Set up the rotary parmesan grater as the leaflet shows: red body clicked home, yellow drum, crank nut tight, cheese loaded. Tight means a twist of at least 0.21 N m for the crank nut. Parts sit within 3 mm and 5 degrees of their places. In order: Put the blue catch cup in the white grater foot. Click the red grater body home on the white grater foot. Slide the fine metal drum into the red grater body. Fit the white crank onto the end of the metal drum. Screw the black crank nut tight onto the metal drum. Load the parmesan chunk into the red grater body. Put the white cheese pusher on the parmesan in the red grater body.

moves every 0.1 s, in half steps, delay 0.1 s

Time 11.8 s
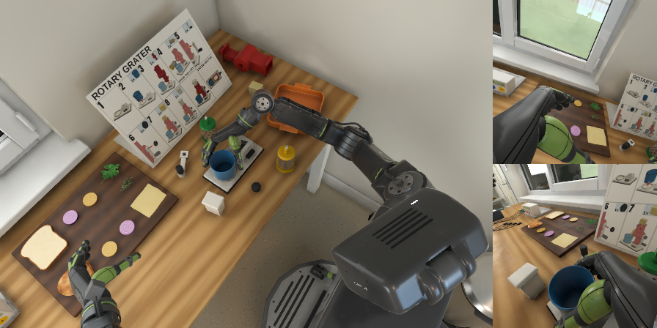C562 R465735375490568428401499513093t515493624i521601625m504600625r488600622l472599605e561727385 L413684297517559579598500480096t515512623i521394624m504394625r487393622l472396602e448716208

Rt500501500
hold
hold
R502482510t500505500i500495500m500495500r500496500l500496502
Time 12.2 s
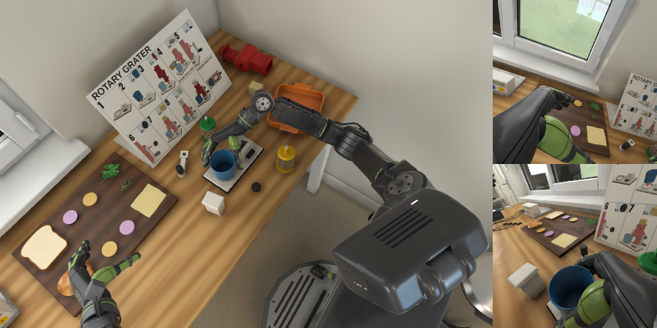C562 R465734375490568428401499513092t515494624i521601625m504601625r488601622l472600604e561727385 L413684297517559579598500480096t515512623i521394624m504394625r487393622l472396602e448716208

R503462523
R505438537t500504500i500495500m500495500r500496500l500496502
R511426552500502500500t500504500m500499500
R523432571499520503500t499500500i500499500e522464527
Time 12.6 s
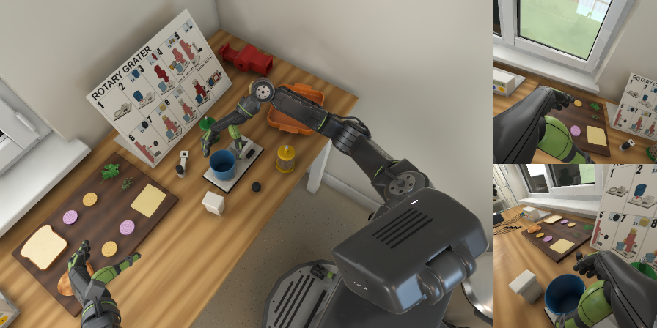C562 R465725382490568428401499513081t516499625i521595625m504595625r488596622l472596607e560723387 L413685297517559579598500480096t515512623i521394624m504394625r487393622l472396602e448716208

R534448581498540505500t499500500m500499500
R543466586497550508500t500499500
R546480583495554509500
R547490580494556507500
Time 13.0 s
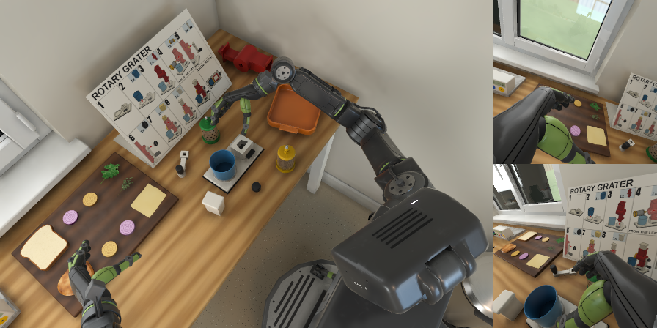C562 R472715400466566433409495542080t515499624i521594625m504595625r488596622l472596607e570718392 L413684297517559579598500480096t515512623i521394624m504394625r487393622l472396602e448716208

R546492578493554505500
R546496578493554503500
R548500578494556500500
R548502578494556500500
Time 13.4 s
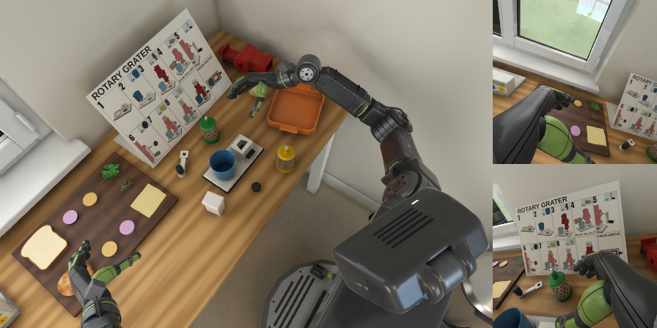C562 R481714418439562450435496576080t515499625i521594625m504595625r488596622l472596607e587717391 L413684297517559579598500480096t515512623i521394624m504394625r487393622l472396602e448716208

R546502578494554500500
R547504580493554499500
R545508581494556496500
R543510582493556494500
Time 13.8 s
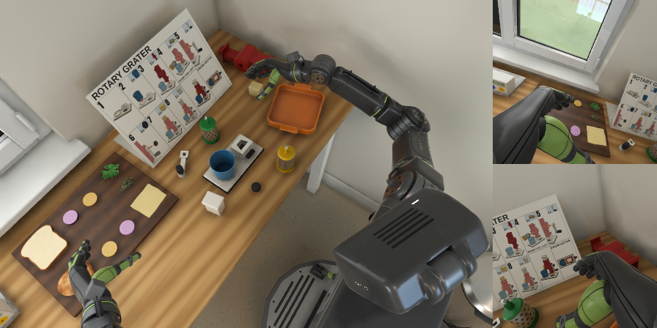C562 R491715437424560477471500596080t515499625i521594625m504595625r488596622l472596607e597715390 L413684297517559579598500480096t515512623i521394624m504394625r487393622l472396602e448716208

R542512584494556492500
R540516585496556491500
R538522586498556490500
R532528586499556487500
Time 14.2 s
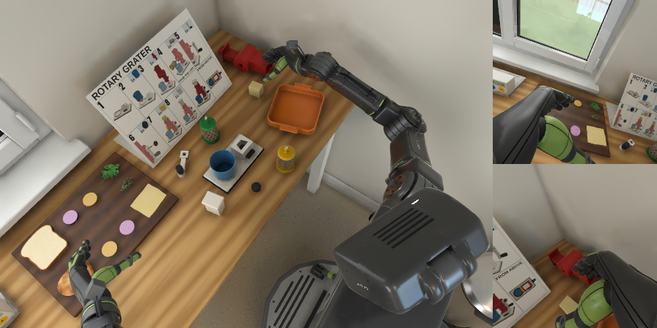C562 R500719457424564507513504599080t515499625i521594625m504595625r488596622l472596607e595715390 L413684297517559579598500480096t515512623i521394624m504394625r487393622l472396602e448716208

R522532584500554485500
R510536570501544487500
R498534553502534488500
R496522528501520493500
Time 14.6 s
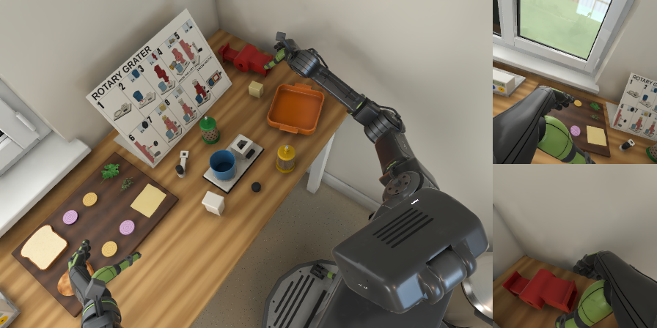C562 R505727475437571532547501588080t515499625i521594625m504595625r488596622l472596607e582718391 L413685297517559579598500480096t515512623i521394624m504394625r487393622l472396602e448716209

hold
hold
hold
hold
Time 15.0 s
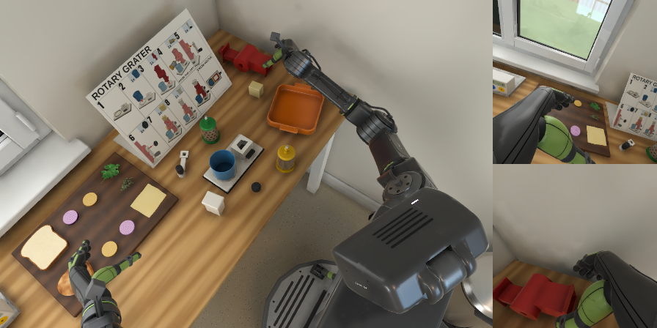C562 R505729478440572536552500585080t515499625i521594625m504595625r488596622l472596607e577719392 L413684297517559579598500480096t515512623i521394624m504394625r487393622l472396602e448716208

hold
R498498496
hold
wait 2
R482518508
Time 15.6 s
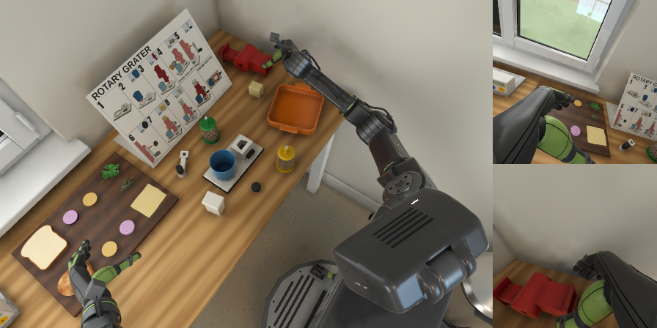C562 R505729477441572536552500585080t515499625i521594625m504595625r488596622l472596607e577719391 L413684297517559579598500480096t515512623i521394624m504394625r487393622l472396602e448716208

R462538518500498500500
R454546524
R457540522
R468530516502500499500
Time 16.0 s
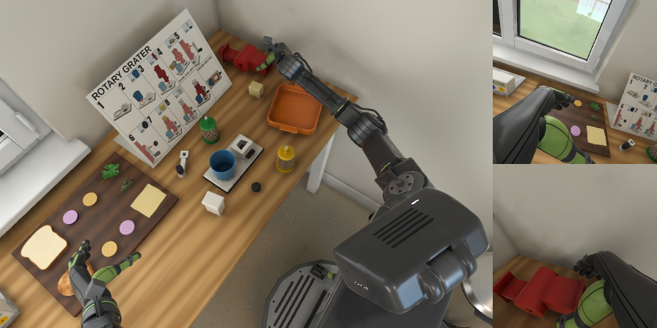C562 R498736481440572535551500586080t515499625i521594625m504595625r488596622l472596607e569719391 L413685297517559579598500480096t515512623i521394624m504394625r487393622l472396602e448716208

R480518510
R493508505
R500500500
hold
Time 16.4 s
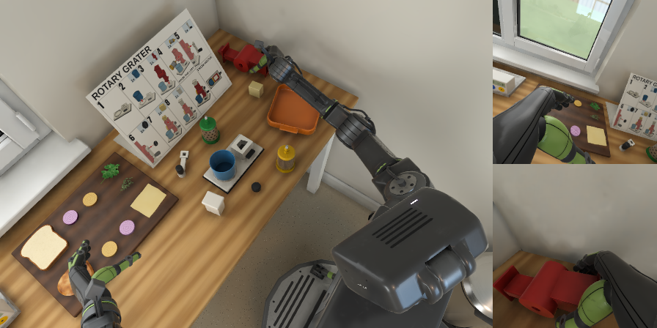C562 R493742484441572535551500586080t515499625i521594625m504595625r488596622l472596607e562719390 L413684297517559579598500480096t515512623i521394624m504394625r487393622l472396602e448716208

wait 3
R502496499
hold
hold
Rt500504500i500495500m500495500r500496500l500496502
hold
Rt500504500i500495500m500495500r499496500l500496502
Rt500504500i500495500m500495500r499495500l500493501
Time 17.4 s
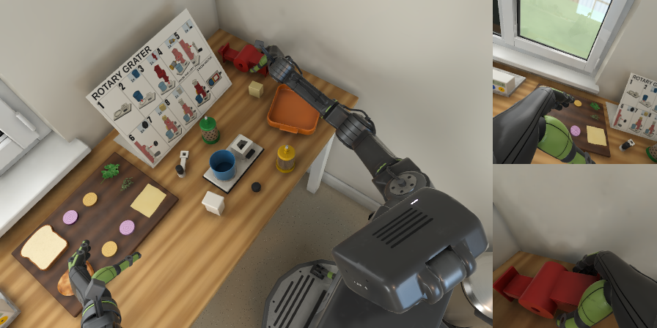C562 R493741484441572536551500586072t515502625i521590625m504590625r488592622l472592608e562719390 L413684297517559579598500480096t515512623i521394624m504394625r487393622l472396602e448716208

Rt500504500i500495500m500495500l500494501
Rt500504500i500495500m500495500r500495500l500497500
Rt500504500i500495500m499495500r500495500l500502499
Rt500504500i500495500m499495500r500495500l500503498
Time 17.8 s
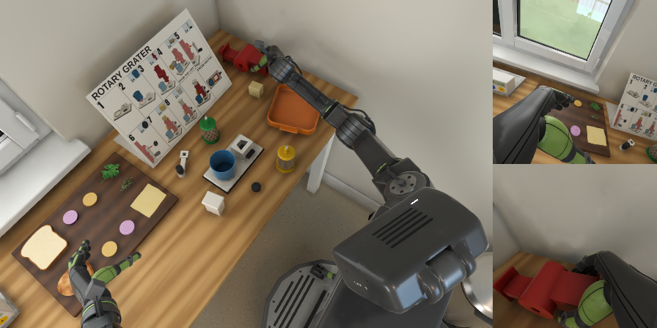C562 R493741484441572536551500586062t515507625i521584625m504584625r487587622l473583611e562719390 L413684297517559579598500480096t515512623i521394624m504394625r487393622l472396602e448716208

Rt500504500i500495500m500495500r500495500l499503498
Rt500504500i500495500m500495500r500495500l499503498
Rt500504500i500495500m500495500r500495500l499504498
Rt499500500i500499500m500495500r500495500l499508498
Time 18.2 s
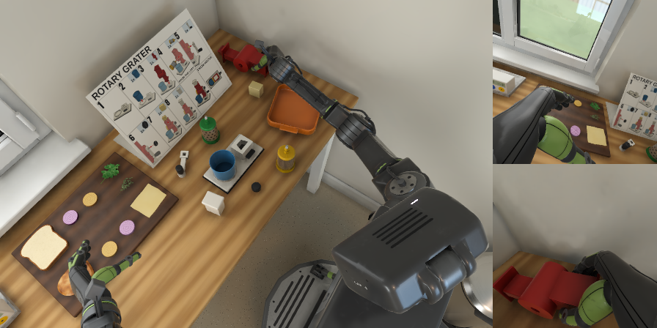C562 R493741484441572536551500586052t515511625i521578625m504578625r487580622l473582611e562719390 L413684297517559579598500480096t515512623i521394624m504394625r487393622l472396602e448716208

Rt500510499i500495499m500498499r500493500
Rt502534493i500483497m500492498l499505499
Rt505554480i499473492m501487496r501492499l500499500
Rt506558474i499469490m501484495r501491498
